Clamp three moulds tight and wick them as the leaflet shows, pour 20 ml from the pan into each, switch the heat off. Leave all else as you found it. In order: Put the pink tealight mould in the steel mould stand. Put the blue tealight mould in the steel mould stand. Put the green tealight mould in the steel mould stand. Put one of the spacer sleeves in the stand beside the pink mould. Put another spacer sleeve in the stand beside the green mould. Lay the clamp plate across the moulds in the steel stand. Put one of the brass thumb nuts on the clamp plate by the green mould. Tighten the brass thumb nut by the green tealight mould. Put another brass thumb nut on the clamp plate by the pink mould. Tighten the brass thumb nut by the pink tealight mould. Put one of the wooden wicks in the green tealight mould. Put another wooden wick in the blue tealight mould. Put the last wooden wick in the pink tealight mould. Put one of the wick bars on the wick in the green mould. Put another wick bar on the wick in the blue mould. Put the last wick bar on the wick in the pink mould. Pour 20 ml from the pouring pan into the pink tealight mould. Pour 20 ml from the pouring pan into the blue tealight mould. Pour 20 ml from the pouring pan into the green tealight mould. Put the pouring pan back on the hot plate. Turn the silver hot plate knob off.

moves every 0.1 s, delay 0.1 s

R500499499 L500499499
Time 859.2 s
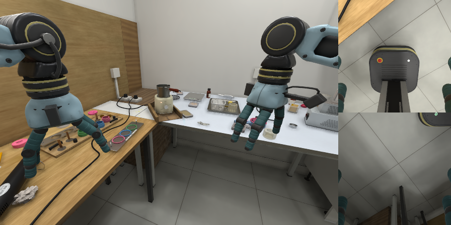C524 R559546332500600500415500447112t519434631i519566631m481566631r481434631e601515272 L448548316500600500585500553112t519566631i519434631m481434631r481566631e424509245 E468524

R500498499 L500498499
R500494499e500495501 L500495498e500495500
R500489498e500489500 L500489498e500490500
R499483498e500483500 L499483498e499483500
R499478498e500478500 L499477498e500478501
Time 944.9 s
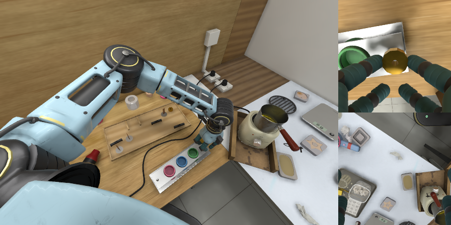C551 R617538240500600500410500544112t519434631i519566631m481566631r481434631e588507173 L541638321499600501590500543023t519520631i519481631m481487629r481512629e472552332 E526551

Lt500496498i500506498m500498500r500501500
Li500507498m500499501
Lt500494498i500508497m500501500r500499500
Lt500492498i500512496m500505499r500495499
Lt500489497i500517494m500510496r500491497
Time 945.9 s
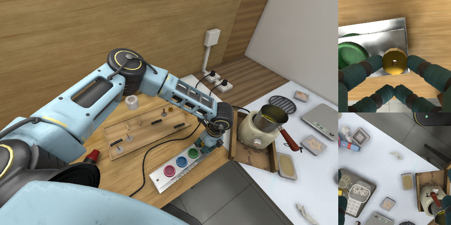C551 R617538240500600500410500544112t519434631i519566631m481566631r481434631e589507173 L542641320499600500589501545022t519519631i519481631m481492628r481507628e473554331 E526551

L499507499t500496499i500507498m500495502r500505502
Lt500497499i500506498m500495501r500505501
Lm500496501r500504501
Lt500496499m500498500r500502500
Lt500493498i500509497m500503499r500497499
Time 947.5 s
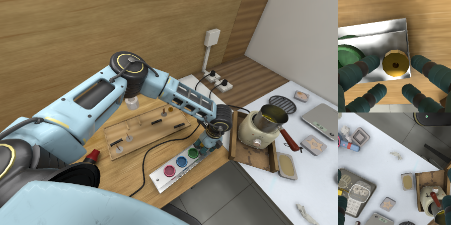C551 R617538240500600500410500544112t519434631i519566631m481566631r481434631e589507173 L542644320499600499589501545032t519525631i519476631m481482629r481517629e474556331 E526551

L498499501m500496501r500504501
L497499504m500497501r500503501
L495498508
L494498511501500499500
L494498510
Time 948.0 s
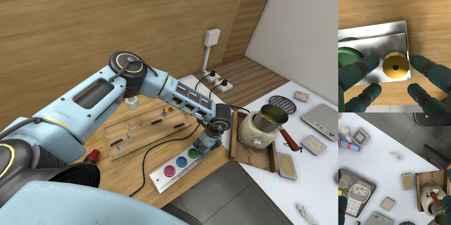C551 R617538240500600500410500544112t519434631i519566631m481566631r481434631e589507173 L541643321499600499589501545033t519525631i519476631m481476631r481524631e473555331 E526551

L495499508
L496499504
hold
hold
hold
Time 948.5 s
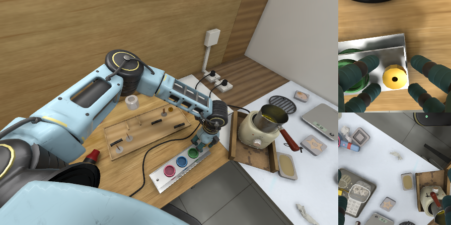C551 R617538240500600500410500544112t519434631i519566631m481566631r481434631e589507173 L540643324500600500589500545033t519525631i519476631m481476631r481524631e471555332 E526551

L499500500500479500500t500495500i500505500m500505500r500495500e500498500
L499500500500459500500
L499500500500444500500t500495500i500505500r500495500
L499499500500440500500t500495500i500505500m500505500r500495500
L499499500500439500500t500497499i500505499m500505499r500495499
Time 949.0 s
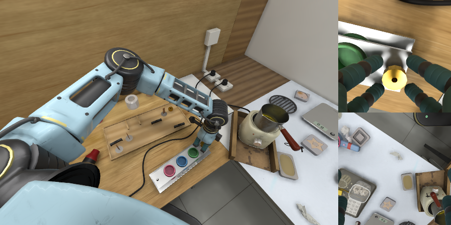C551 R617537240500600500410500544112t519434631i519566631m481566631r481434631e589506173 L540642324500600500560500580023t519519631i519480631m481481631r481519631e471554332 E526551

L499499499500438500500t500498500i500503500m500503500r500498500
L499500499500438500500t500496499i500507498m500506498r500493498e502498499
L499500500500438500500t500501500i500499500m500499500r500501500
L499500500500439500500t500496499i500506498m500506498r500493498
L499500499500439500500t500501501i500498501m500498501r500502501
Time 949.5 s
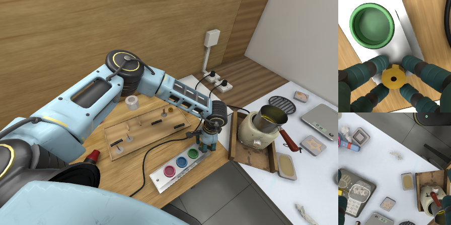C551 R617540240500600500410500544112t519434631i519566631m481566631r481434631e589507172 L540644324500600500464500593014t519516630i519486630m481486630r481514630e471555332 E526551

L499500499500438500500i500498501r500502501
L499500500500441500500
L499500500500459500500
L499499500500478500500
hold
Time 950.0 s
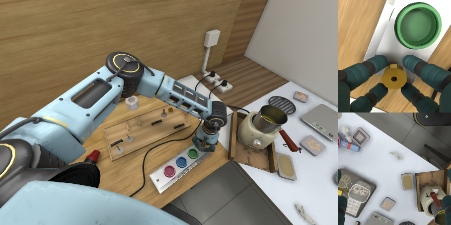C551 R617540240500600500410500544112t519434631i519566631m481566631r481434631e589507172 L540644324500600500412500548016t519516631i519484631m481484631r481516631e471556332 E526551

hold
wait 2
Lt500495500i500505500m500504500r500495500
hold
Lt500494500m500504500r500495500
Lt500494500i500505500m500504500r500495500
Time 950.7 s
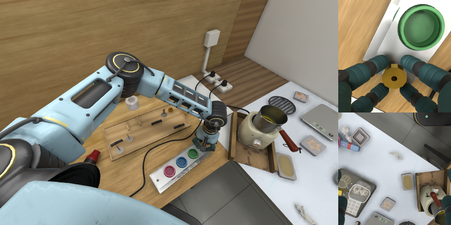C551 R617540240500600500410500544112t519434631i519566631m481566631r481434631e589507172 L540644324500600499411500545010t519513631i519487631m481487631r481513631e471556332 E526551

Lt500494500i500505500m500504500r500495500
Lt500499500i500505500m500504500r500495500
Li500506500m500504500r500495500
Lt500497499i500502499m500501500r500499500
Lt500491496i500510495m500508496r500491495
Lt500485493i500519490m500516491r500483490
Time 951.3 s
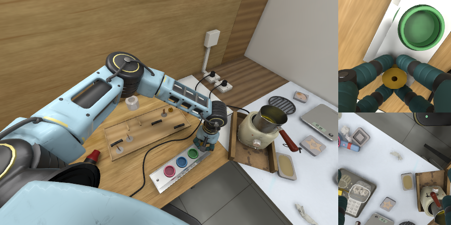C551 R617540240500600500410500544112t519434631i519566631m481566631r481434631e589507173 L540644324500600499411500545002t519509632i519491632m481491631r481507632e471556332 E526551

Lt499483491i500524486m500522487r500477486
Lt499487494i500520489m500518491r500482490
L499499500501513500500t499487493i500522487m500519489r500480488
L499499500501534500500t499487493i500523487m500520489r500479488
L499499500500554500500
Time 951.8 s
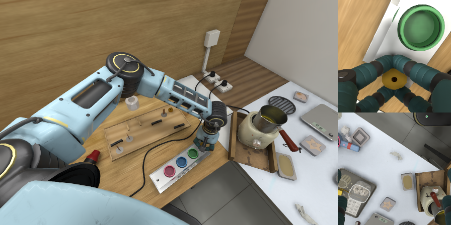C551 R617540240500600500410500544112t519434631i519566631m481566631r481434631e589507173 L540644324500600500412500548000t519504630i519493631m481494630r481505630e471556332 E526551

L499499500500564500500t499488494i500521488m500518490r500481489
L499499500500568499500t499487493i500523487m500520489r500479488
L499499500500569499500
L498499500500569500500
L498499500500569500500
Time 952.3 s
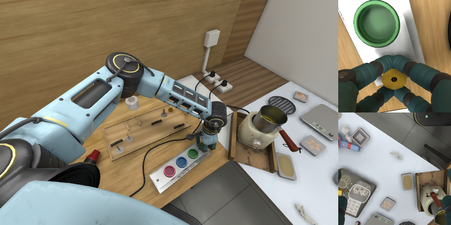C551 R617540240500600500410500544112t519434631i519566631m481566631r481434631e589507173 L540644324500600500482500598000t519504630i519493631m481494630r481505630e471556332 E526551

L498499500500569500500e501497500
L498499500500569500500
L498499500500569500500
L498499500500569500500
L498499500500569499500
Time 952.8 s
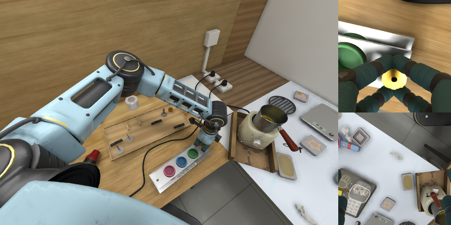C551 R617539240500600500410500544112t519434631i519566631m481566631r481434631e589507173 L540644324500600500575500567000t519504630i519493631m481494630r481505630e471555332 E526551

L498499500500569499500
L498499500500569499500e500497500
L499499501500569500500
L499499501500569500500
L499499501500569500500r500479487
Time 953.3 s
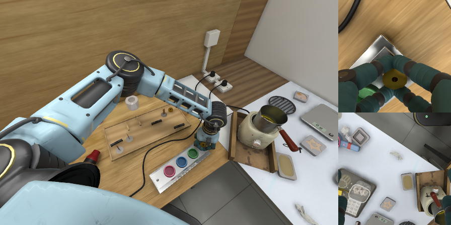C551 R617540240500600500410500544112t519434631i519566631m481566631r481434631e589507173 L540645324500600500592500461000t519504630i519493631m481494630r481505630e472556332 E526551

L499499501500569499500
L499499500500569499500
L499499500500569499500
L499499500500569500500
L499499500500569500500
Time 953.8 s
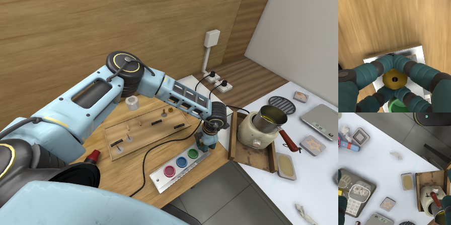C551 R617540240500600500410500544112t519434631i519566631m481566631r481434631e589507173 L540645324500600500525500403000t519504630i519493631m481494630r481505630e471556332 E526551

L499499500500569500500e501498500
L499499500499569500500
L499499500499569500500
L499499500500569500500
L499499500500569500500e503498499
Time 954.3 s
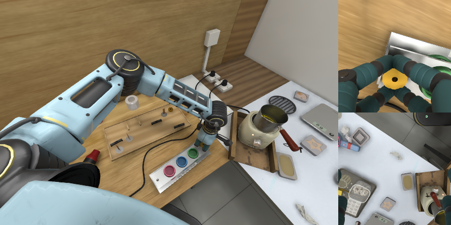C551 R617539240500600500410500544112t519434631i519566631m481566631r481434631e589507173 L540644324500600500430500428000t519504630i519493631m481494630r481505630e471555332 E526551

L499499500500557500500
L499499500500535500500
hold
L499499500500505500500
hold
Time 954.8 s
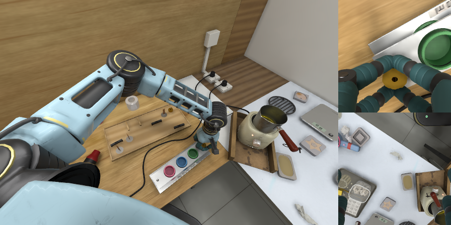C551 R617540240500600500410500544112t519434631i519566631m481566631r481434631e589507173 L540645324500600500400500491000t519504630i519493631m481494630r481505630e472555332 E526551

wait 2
Li500522487
Lt499493496i500515492m500513493r500486492
Lt499504499i500502497m500500498r500500498
Lt499511501i500492500m500491501r500510501
Lt499511502i500490501m500490502r500511501
L498499500t499510502i500490501m500491502r500511501
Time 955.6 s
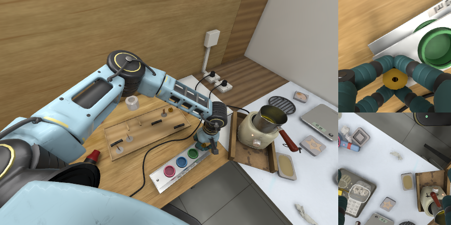C551 R617540240500600500410500544112t519434631i519566631m481566631r481434631e589507173 L540645324499600500400499492004t519510630i519490630m481490630r481509630e472555332 E526551

Lm500495501r500506501
Lt500502500i500498500m500498500r500502500
L499500499500496500500t500499500
L499500499500477500500t500499500i500501500r500499500
L499499499500456500500
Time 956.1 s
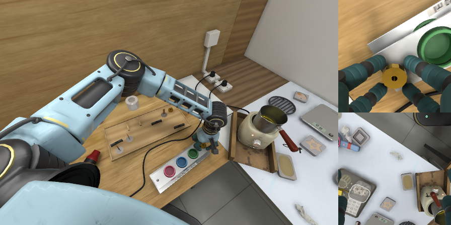C551 R617540240500600500410500544112t519434631i519566631m481566631r481434631e589507172 L540645324499600500400499491018t518517631i519483631m481484631r481517631e472555331 E526551

L499499500500440500500
L499499500500433500500
L499500500501431500500
L498500499501431500500e500498500
L498499499501431500500
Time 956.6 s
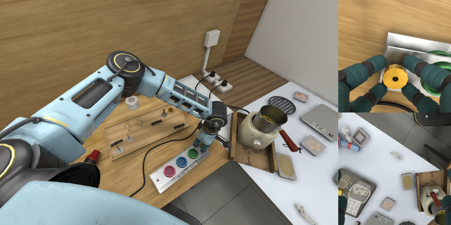C551 R617540240500600500410500544112t519434631i519566631m481566631r481434631e589507172 L540645324499600500438499422017t518516631i519484631m481483631r481516631e472556332 E526551

L499499499500431500500
L499499500500431499500
L499499500500431500500
L499499500501432500500
L499499499501431500500
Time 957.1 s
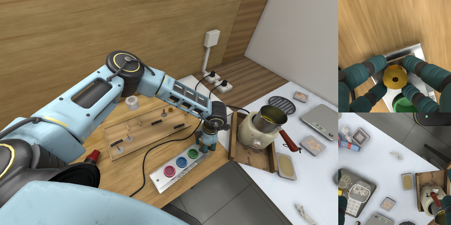C551 R617540240500600500410500544112t519434631i519566631m481566631r481434631e589507172 L540645324500600500535500406017t518516631i519484631m481483631r481516631e471556332 E526551

L499500499501431500500e500498500
L498500499500431500500
L499499500500431500500
L499499500500431500500
L499499500500431500500
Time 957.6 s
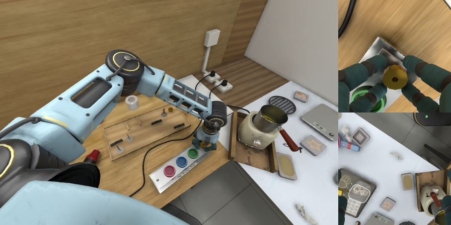C551 R617539240500600500410500544112t519434631i519566631m481566631r481434631e589507173 L540644324500600500598500481017t518516631i519484631m481483631r481516631e471555332 E526551

L499500500500431500500
L499500499500431500500
L499499500500431500500e503499499
L498499499500431500500
L498499500500431500500
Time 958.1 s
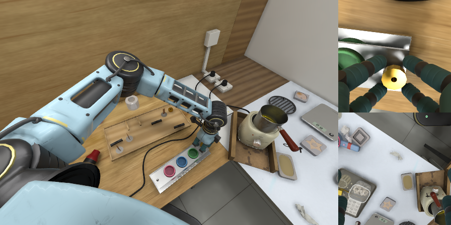C551 R617539240500600500410500544112t519434631i519566631m481566631r481434631e589507173 L540644324500600500567500574017t518516631i519484631m481483631r481516631e471556332 E526551

L499500499500431500500
L499499500500431500500
L499499500500431500500
L499499500500431500500e501500500
L499500499500431500500
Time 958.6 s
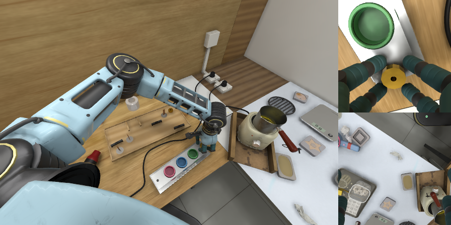C551 R617540240500600500410500544112t519434631i519566631m481566631r481434631e589507172 L540645324500600500472500596017t518516631i519484631m481483631r481516631e471557332 E526551

L499500499500435500500
L499499500500454500500
hold
hold
hold
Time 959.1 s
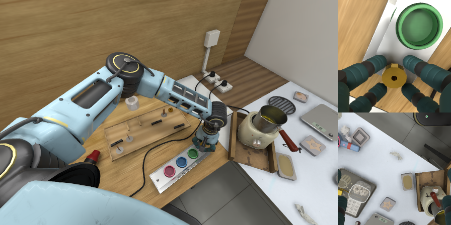C551 R617540240500600500410500544112t519434631i519566631m481566631r481434631e589507172 L540644324500600500411500547017t518516631i519484631m481483631r481516631e471557332 E526551

hold
L499500499500500500500
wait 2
Lt500494500i500504500m500505500r500495500
hold
Lt500494500i500505500m500505500r500495500
Lt500494500i500505500m500505500r500495500
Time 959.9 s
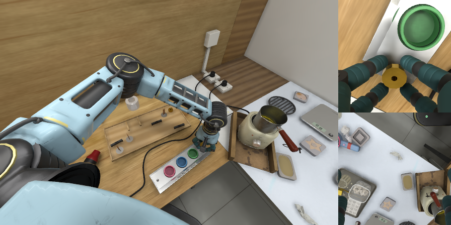C551 R617540240500600500410500544112t519434631i519566631m481566631r481434631e589507172 L540645324500600500411500545010t518512631i519486631m481486631r481513631e471557332 E526551

Lt500496500i500504500m500505500r500495500
Lt500500499i500505500m500505500r500495500
L499499500t500501499i500505500m500503500r500495500
Li500505500m500500499
Lt500496499i500504498m500505498r500495498
